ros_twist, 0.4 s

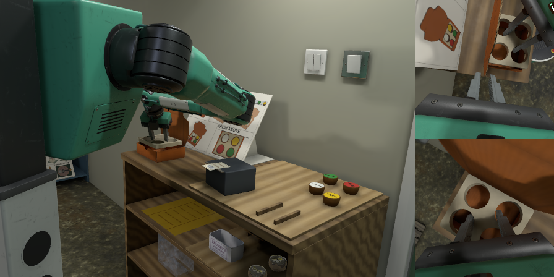R 639 77 871, 42 8 -90, 19 -98 0, 46. L 757 148 942, -20 -36 -91, -87 49 0, 18. Base. Camera -553 -598 1216, 90 35 -24, 37 -93 3

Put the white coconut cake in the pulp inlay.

right_twist: {linear: {x: 0.007, y: 0.001, z: -0.047}, angular: {x: 0.00, y: 0.00, z: 0.00}}
right_gripper: {position: 0.044}
left_twist: {linear: {x: -0.015, y: -0.027, z: -0.079}, angular: {x: 0.01, y: 0.00, z: 0.00}}
left_gripper: {position: 0.012}
cmd_vel: {linear: {x: 0.000, y: 0.000}, angular: {z: 0.000}}
